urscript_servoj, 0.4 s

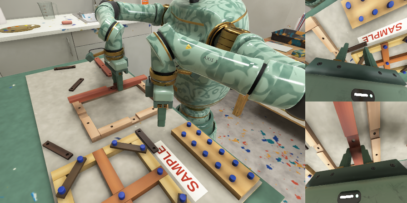R joints 111 3 -95 90 -113 104 43, 452 57 79, 0 0 -100, 20 -98 0, 29. L joints 115 77 -91 131 140 -119 72, 382 321 110, 0 0 -100, 40 92 0, 46. Torso joints 241. Base. Camera 555 671 454, -31 -74 -60, -93 37 1
servoj([1.9406, 0.0466, -1.6574, 1.5674, -1.9774, 1.8074, 0.7435]) # right
rq_move(187) # right
servoj([2.0059, 1.3359, -1.5878, 2.2897, 2.4432, -2.0797, 1.2620]) # left
rq_move(149) # left
set_torso([0.241])
set_base([0.000, 0.000, 0.0000])

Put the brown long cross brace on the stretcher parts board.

servoj([1.8976, -0.0582, -1.6642, 1.5314, -1.9979, 1.7760, 0.8045]) # right
rq_move(252) # right
servoj([2.0057, 1.3361, -1.5875, 2.2898, 2.4430, -2.0789, 1.2615]) # left
set_base([0.000, 0.000, -0.0006])
